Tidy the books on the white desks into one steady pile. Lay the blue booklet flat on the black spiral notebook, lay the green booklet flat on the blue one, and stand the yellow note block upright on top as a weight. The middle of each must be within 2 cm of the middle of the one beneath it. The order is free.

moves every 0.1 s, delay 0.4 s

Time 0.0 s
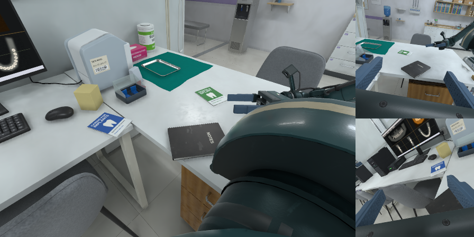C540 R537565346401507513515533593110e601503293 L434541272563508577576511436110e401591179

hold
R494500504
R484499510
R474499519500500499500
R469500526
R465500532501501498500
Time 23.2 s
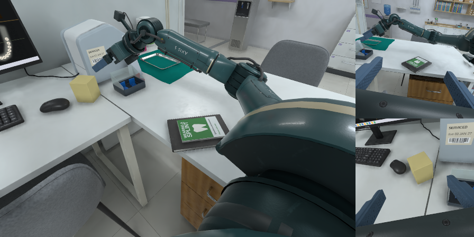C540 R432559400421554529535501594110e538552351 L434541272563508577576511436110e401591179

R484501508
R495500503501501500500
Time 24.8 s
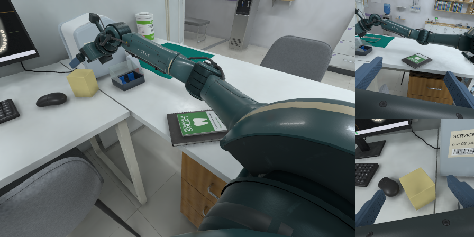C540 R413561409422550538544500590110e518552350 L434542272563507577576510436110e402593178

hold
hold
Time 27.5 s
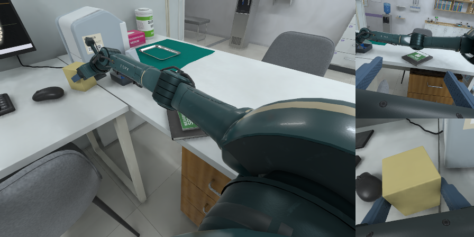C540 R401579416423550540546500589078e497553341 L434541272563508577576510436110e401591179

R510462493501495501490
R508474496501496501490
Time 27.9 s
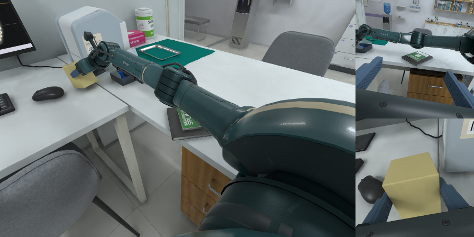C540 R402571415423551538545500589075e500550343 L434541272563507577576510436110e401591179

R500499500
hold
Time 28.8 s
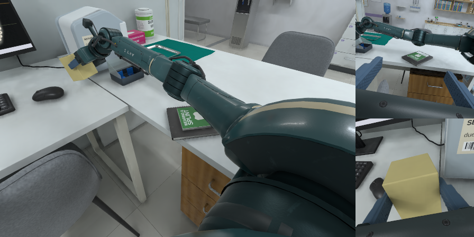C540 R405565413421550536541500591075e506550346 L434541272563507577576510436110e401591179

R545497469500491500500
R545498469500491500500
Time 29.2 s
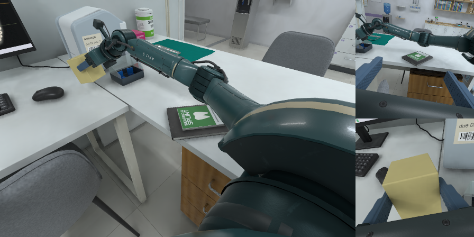C540 R419564405419550530535500594075e529555351 L434541272563508577576510436110e401591178

R548498471500490500500
R548498473500491500500
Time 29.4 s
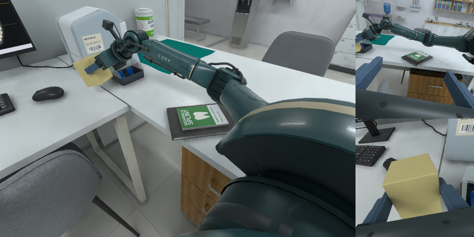C540 R429564398417550525528500596075e541556350 L434541272563507577576510436110e401591178

R549498474500491500500
R549498475500492500500
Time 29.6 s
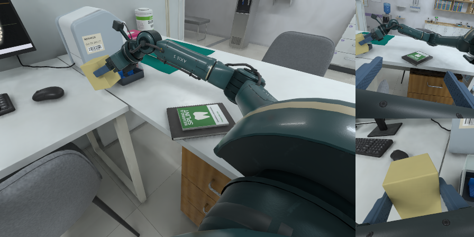C540 R438563391416550519522500597075e553555349 L434541272563507577576510436110e401591179

R550498476500492500500
R551498477500492500500
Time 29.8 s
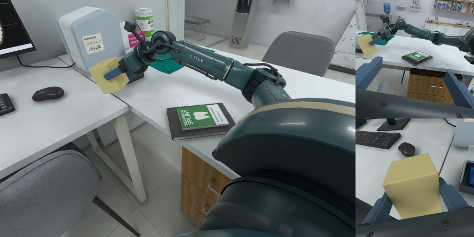C540 R449563385414550513515500599075e564552346 L434541272563507577576510436110e401591178

R551498479500492500500
R551499480500493500500e531461465
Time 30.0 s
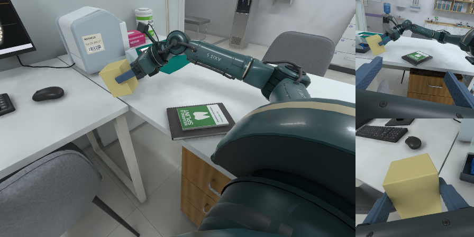C540 R459563380414550508509500600075e575547341 L434541272563507577576510436110e401591179

R551499481501494500500e527473464
R552499482501494500500
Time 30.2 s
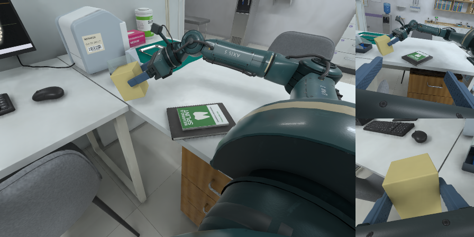C540 R470562375413550503503500600075e584538335 L434541272563507577576510436110e401591179

R551499482500494500500
R549499484500494500500
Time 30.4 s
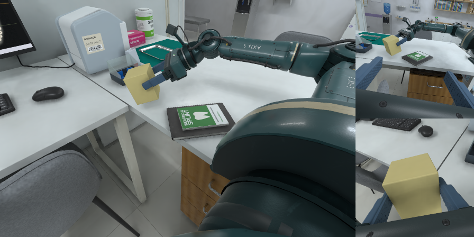C540 R481562370413550498498500600075e591529327 L434541272563507577576510436110e401591179

R546500485500495500500
R537503488500496500500
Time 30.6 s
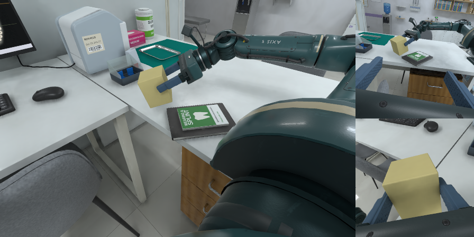C540 R492562366414550495494499600075e597524319 L434541272563507577576510436110e401591179

R526506491500497501500
R514505495
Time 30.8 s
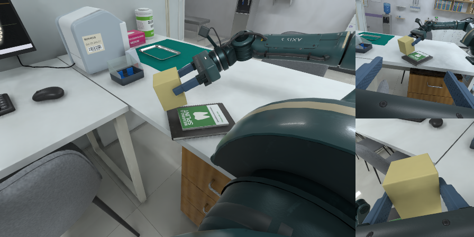C540 R503562362414550491489500599075e601522311 L434541272563507577576510436110e401591179

hold
hold
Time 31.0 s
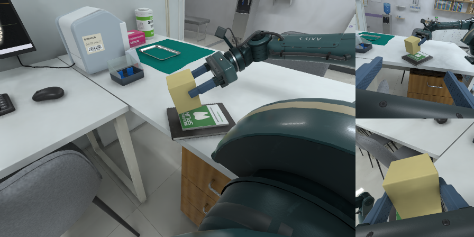C540 R512562359414550488486499599075e603521306 L434541272563507577576510436110e401591179

hold
R503505501
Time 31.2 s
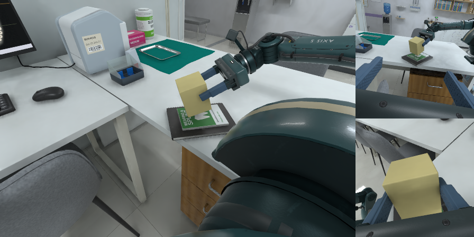C540 R517564358414550487484499599075e604521304 L434541272563508577576510436110e401591179

R506510502
R506511501
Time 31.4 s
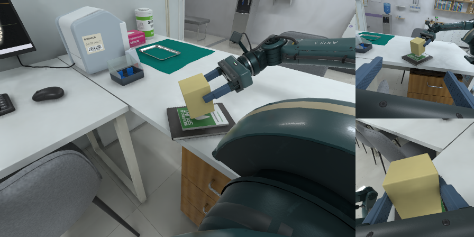C540 R517564357414550487484499599075e604521304 L434541272563508577576510436110e401591179

R504508500
R505507501
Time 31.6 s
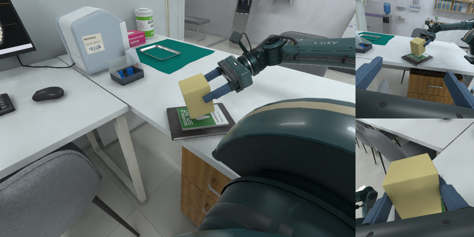C540 R517564357414550487484499599075e604521304 L434541272563508577576510436110e401591179

R508506502
R509506501
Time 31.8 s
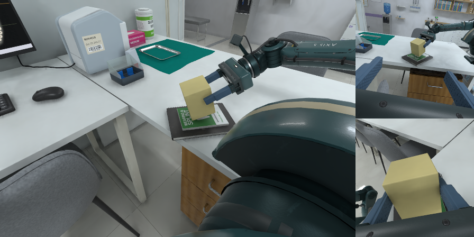C540 R519567358414550486484499599075e604521304 L434541272563508577576511436110e401591178

R510508502500500499500
R510510502
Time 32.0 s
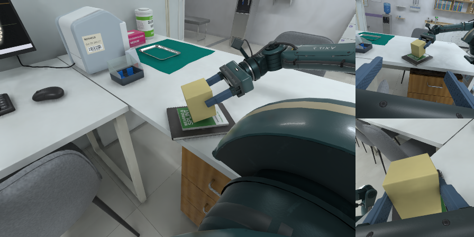C540 R520569358414550486484499599075e605522304 L434541272563508577576510436110e401591179

R507510501501499498490
R505508501501499498490
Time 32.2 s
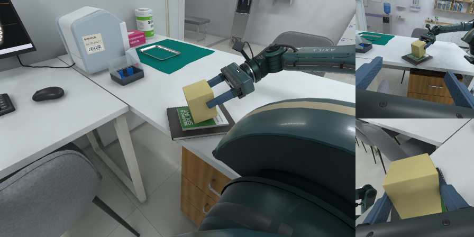C540 R521570358414548486484500599075e605522304 L434541272563508577576511436110e401591179

R502506500501500498490
R500504500
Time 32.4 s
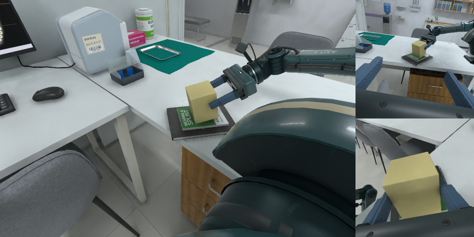C540 R523571359413548486484500599074e605522304 L434541272563508577576511436110e401591179

hold
hold
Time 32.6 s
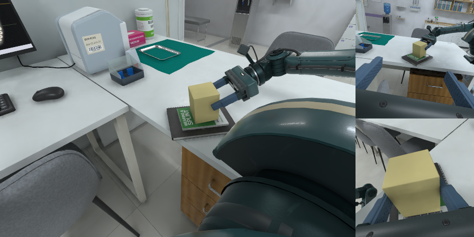C540 R525572359413548486484500599075e605523304 L434541272563507577576511436110e401591179

hold
R500505500
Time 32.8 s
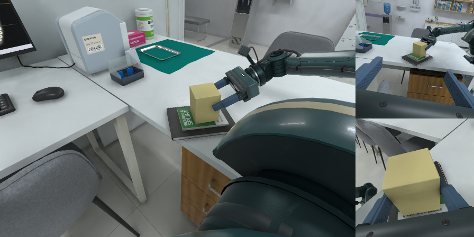C540 R525573359413548486484500599075e605523304 L434541272563508577576511436110e401591179

R501507500501500498535
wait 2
R500500500500500499500
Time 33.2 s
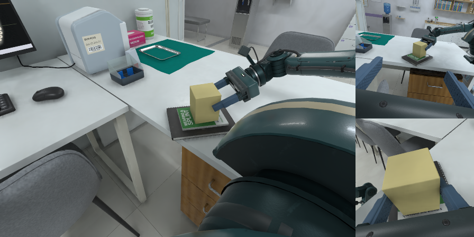C540 R525573359414548486484500599075e605523304 L434541272563507577576511436110e401591179

hold
hold
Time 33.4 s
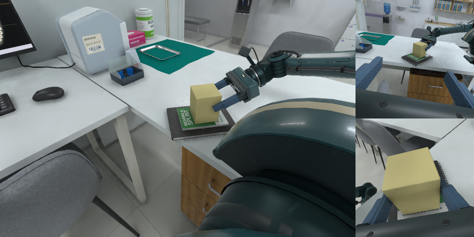C540 R525574359414549486484500599084e605523304 L434541272563508577576510436110e401591179

R501499500
R507493501
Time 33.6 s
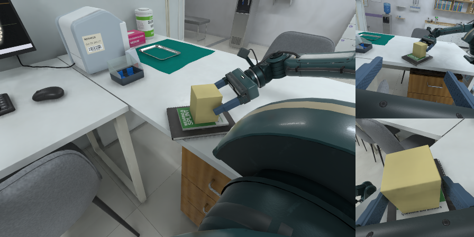C540 R525574359414549486484500599102e605523304 L434541272563507577576511436110e401591179

R515487503
R522480504
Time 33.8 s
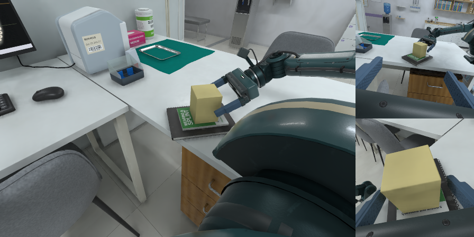C540 R525574359414550486484500599110e605523304 L434541272563508577576511436110e401591179

R527475505
R531472505
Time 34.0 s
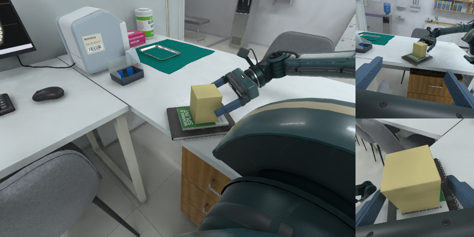C540 R526574359414550486484500599110e605522303 L434541272563508577576511436110e401591179

R532470505
R531471505
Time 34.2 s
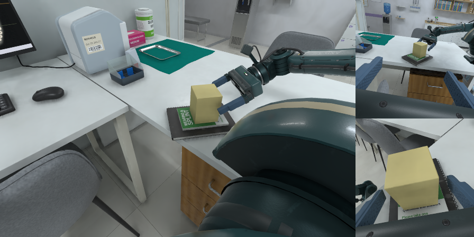C540 R530570360414550486484500599110e606521301 L434541272563508577576511436110e401591179

R529474505
R524479504
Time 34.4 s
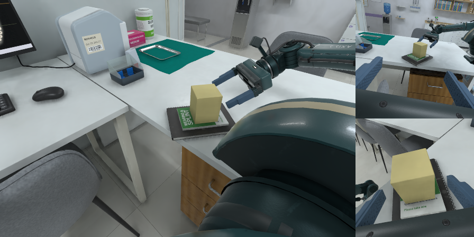C540 R536565361414550486484500599110e606520299 L434541272563507577576511436110e401591179

R517484503
R509490502
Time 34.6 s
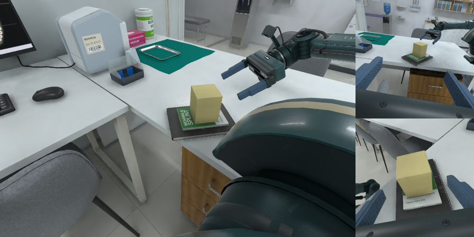C540 R543558362414550486484500599110e606519297 L434541272563508577576511436110e401591179

R503497501
hold
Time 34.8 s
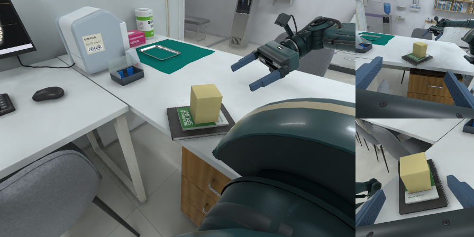C540 R549553363414550486484500599110e606518297 L434541272563507577576511436110e401591179

hold
hold
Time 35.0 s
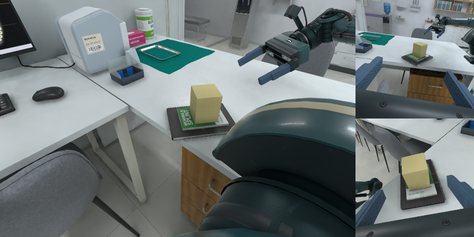C540 R552549363414550486484500599110e606518297 L434541272563508577576510436110e401591179

hold
hold
